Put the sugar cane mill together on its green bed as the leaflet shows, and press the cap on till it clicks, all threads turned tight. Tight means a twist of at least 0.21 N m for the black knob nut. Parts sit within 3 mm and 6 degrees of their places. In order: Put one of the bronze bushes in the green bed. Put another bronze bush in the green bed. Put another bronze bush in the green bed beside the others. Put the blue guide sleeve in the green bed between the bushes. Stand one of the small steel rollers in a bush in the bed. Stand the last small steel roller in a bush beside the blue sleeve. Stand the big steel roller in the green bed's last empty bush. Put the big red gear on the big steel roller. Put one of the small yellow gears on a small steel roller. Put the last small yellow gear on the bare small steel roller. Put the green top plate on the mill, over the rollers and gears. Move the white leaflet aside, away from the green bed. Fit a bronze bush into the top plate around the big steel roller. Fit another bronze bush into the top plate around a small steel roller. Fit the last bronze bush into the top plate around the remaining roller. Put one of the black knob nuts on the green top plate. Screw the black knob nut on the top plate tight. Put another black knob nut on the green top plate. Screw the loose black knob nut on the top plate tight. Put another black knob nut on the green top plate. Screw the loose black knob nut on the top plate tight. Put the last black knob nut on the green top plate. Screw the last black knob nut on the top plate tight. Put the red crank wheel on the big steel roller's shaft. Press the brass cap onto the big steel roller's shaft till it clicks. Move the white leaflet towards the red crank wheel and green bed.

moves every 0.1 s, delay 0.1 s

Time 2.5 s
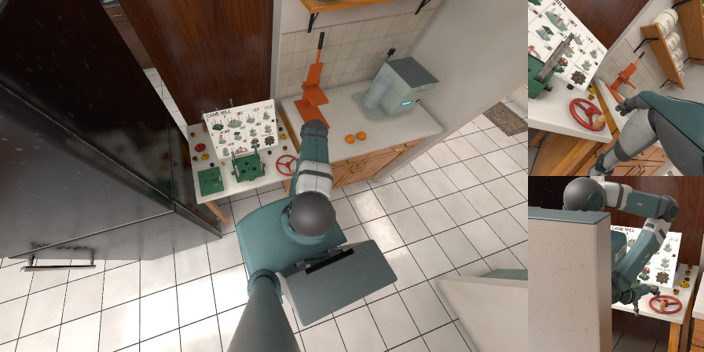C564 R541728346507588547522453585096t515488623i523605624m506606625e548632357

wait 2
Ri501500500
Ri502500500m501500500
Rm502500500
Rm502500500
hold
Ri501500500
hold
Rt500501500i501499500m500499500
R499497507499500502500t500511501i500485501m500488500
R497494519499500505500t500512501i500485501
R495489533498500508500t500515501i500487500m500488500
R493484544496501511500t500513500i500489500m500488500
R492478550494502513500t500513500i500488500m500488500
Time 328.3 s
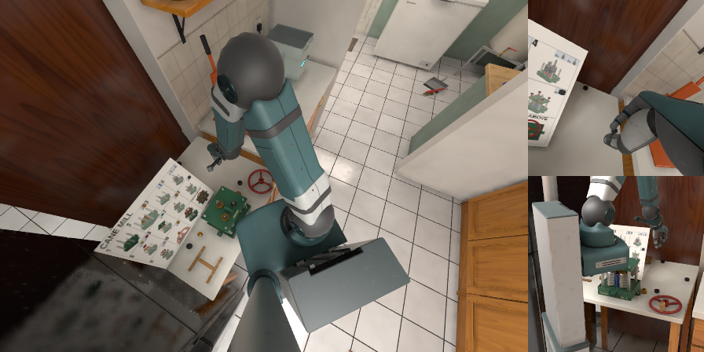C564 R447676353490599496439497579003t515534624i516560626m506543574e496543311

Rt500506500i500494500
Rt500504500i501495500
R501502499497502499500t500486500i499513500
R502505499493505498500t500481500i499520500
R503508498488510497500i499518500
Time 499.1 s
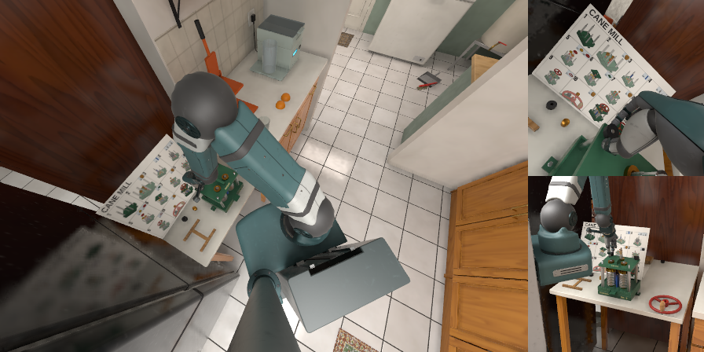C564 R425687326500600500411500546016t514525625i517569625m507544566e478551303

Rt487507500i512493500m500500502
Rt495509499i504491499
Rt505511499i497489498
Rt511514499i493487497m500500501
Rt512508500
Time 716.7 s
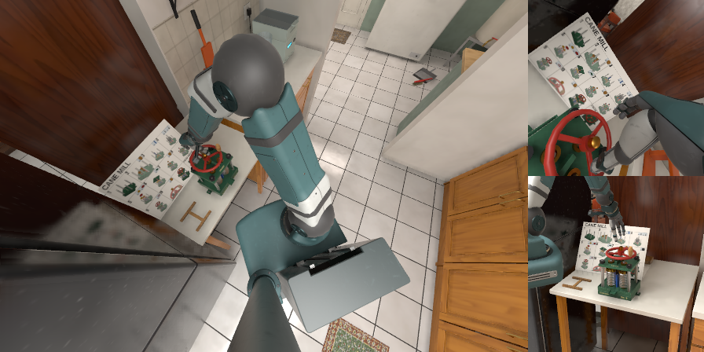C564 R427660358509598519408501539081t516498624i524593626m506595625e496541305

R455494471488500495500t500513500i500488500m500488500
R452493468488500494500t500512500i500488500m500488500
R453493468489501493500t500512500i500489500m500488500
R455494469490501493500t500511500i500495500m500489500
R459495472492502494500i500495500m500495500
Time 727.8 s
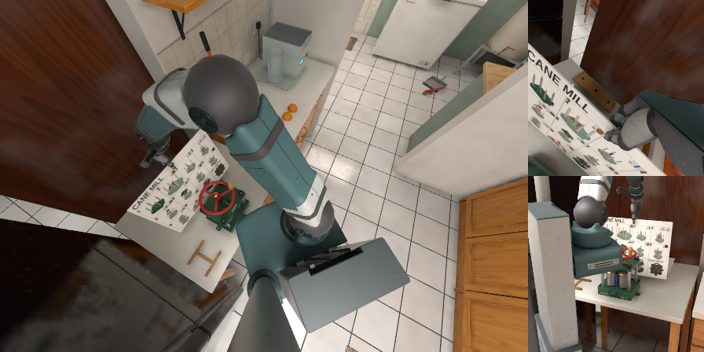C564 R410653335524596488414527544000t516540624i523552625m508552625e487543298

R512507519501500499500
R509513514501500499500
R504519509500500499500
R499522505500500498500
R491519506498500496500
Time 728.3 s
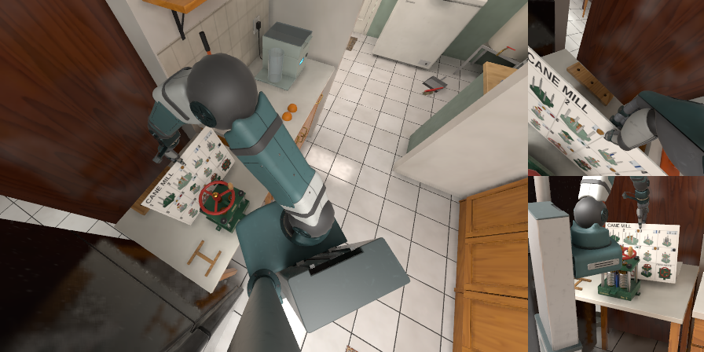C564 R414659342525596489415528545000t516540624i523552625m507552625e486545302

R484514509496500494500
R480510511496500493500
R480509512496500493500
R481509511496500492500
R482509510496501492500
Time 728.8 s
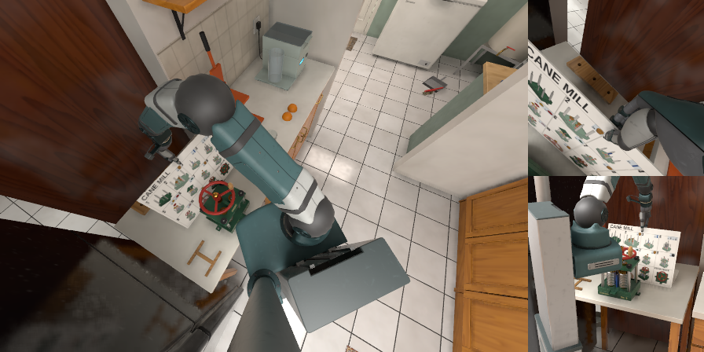C564 R405666347536592483419540543000t516540624i523552625m508552625e476556308

R485508508496501494500
R489507506497500495500
R493505504
R496503503499500498500
R498501501
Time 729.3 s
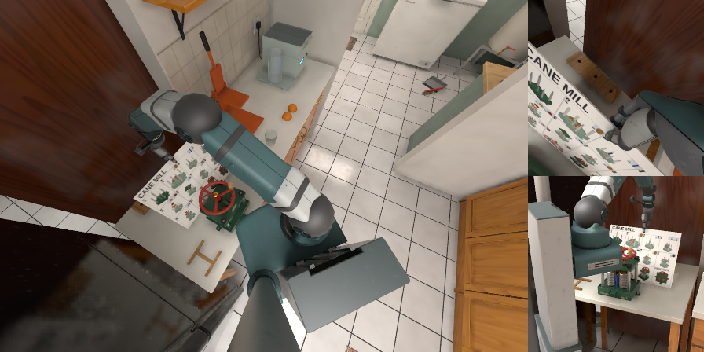C564 R399670350544587477424550541000t516540624i523552625m508552625e468569313

Ri498489495m498488493
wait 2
Rt501518493i498493497m497490495
Rt500506498i499498499m499497499
Rt500499500i499501500m500501500
Rt500497500i500503500m500503500
Rt500495500i500505500m501505499
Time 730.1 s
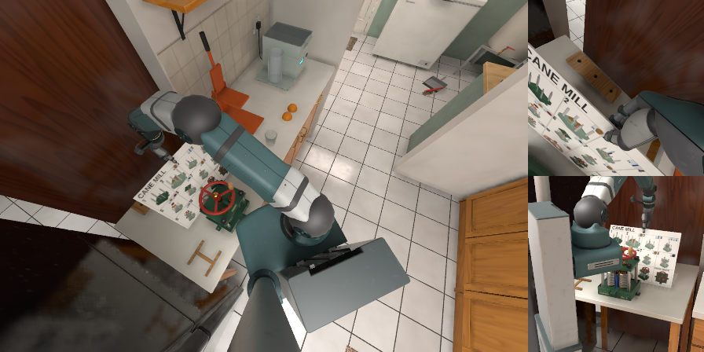C564 R399670350545587477424550541000t516538624i525553625m509552625e468570313

Rt499483500i502517500m500518499
Rt499483500i500514500m499518500
Rt499489500i499513500
Rm498506501
hold
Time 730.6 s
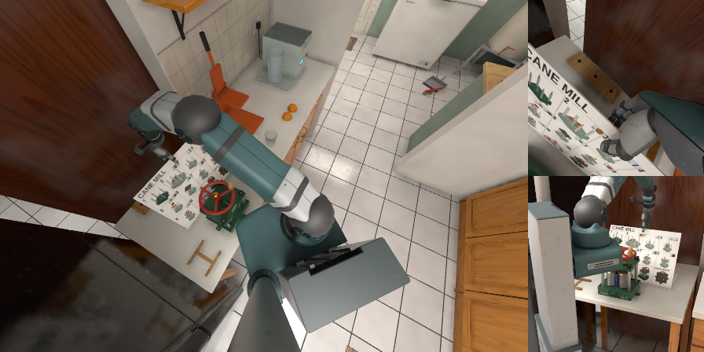C564 R399670350545586477424550541033t515522624i525569625m508571625e468570314

Rm499500500
Rm499500500
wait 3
R498496501
R496491503
R493486504
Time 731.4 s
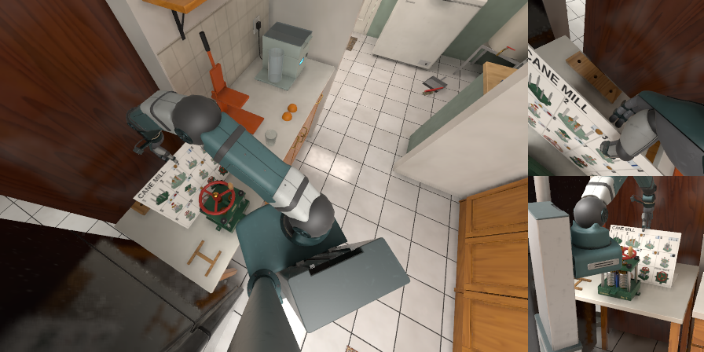C564 R398669351545587477424550541036t515521624i524572625m506573625e467570314

R492483505
R491482505
R492484504
R494488503
R496491502
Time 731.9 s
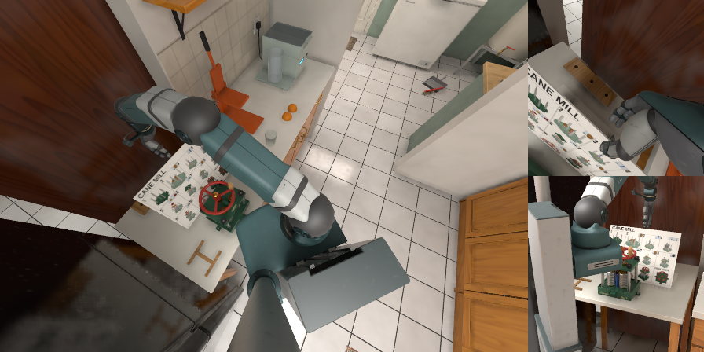C564 R394661353545587477424550541036t515521624i524572625m506573625e467571314

hold
hold
R500500500
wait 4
R503489501t500493500i500507500m500507500
R509478501501501501500
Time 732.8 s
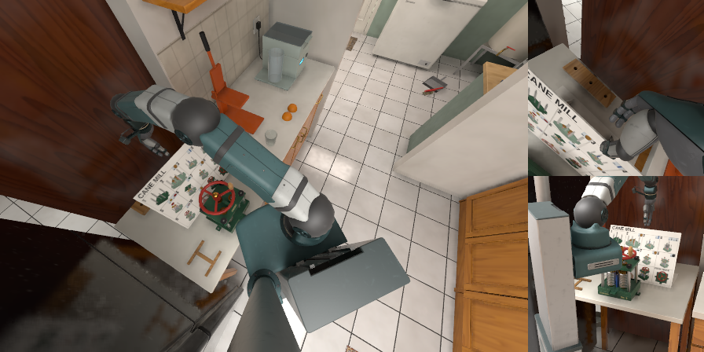C564 R394659353545586477424550541036t515521624i524572625m506573625e467571314

R526475504501504503500i500506500
R544481506502506503500
R554486507502508504500
R556490507502508504500
R555491508503509504500
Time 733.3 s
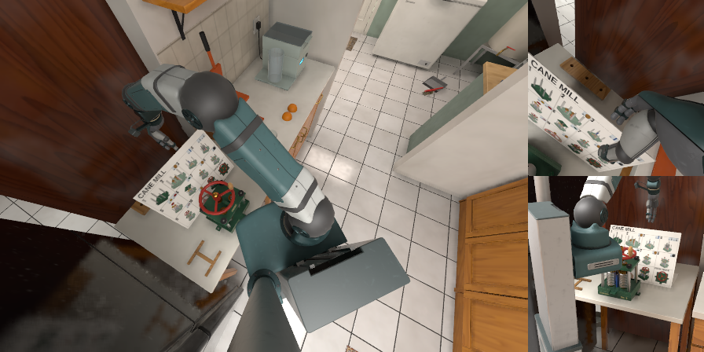C564 R411649355537590476425544549049t515515624i524579625m507579625e483551310

R555491508503509503500
R554489509502510503500
R552489509502510503500
R545490508502509503500
R537492506502507502500
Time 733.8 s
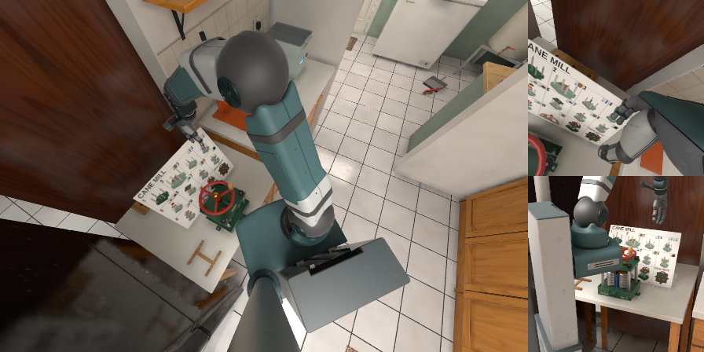C564 R436645359528593475431537562049t515515624i524579625m507579625e499539305

R527495505501505501500
R518497504501504500500
R510498503500502500500
R504499502
hold
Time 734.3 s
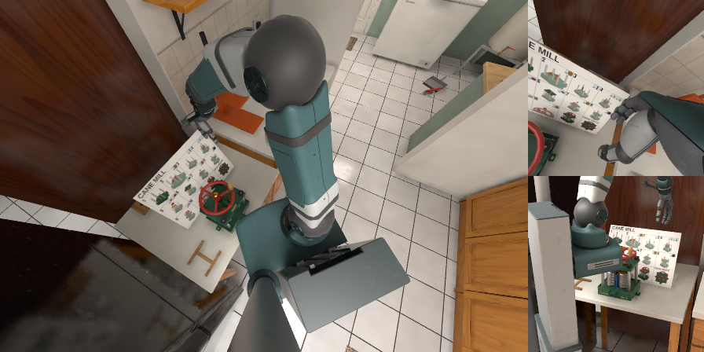C564 R448642361523594475437534569049t515515624i524579625m507579625e507535302

hold
hold
hold
hold
hold
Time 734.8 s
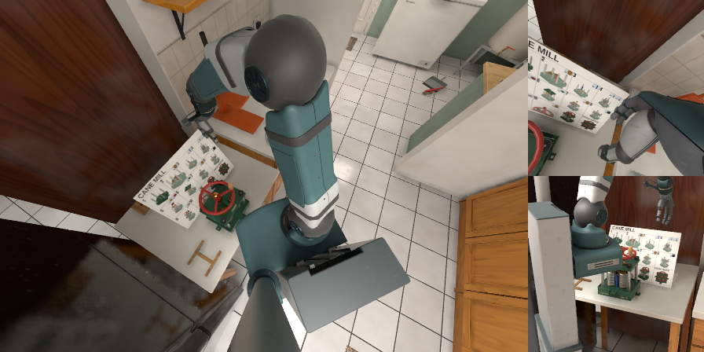C564 R448642361523594475436534569049t515515624i524579625m507579625e507535302

hold
hold
hold
hold
hold
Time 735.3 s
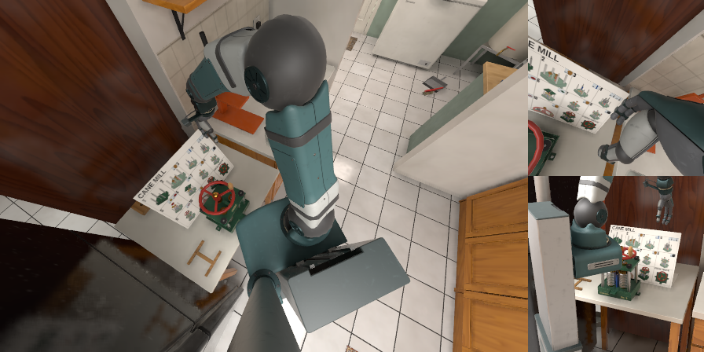C564 R448642361523594475436534569049t515515624i524579625m507579625e507535302

done
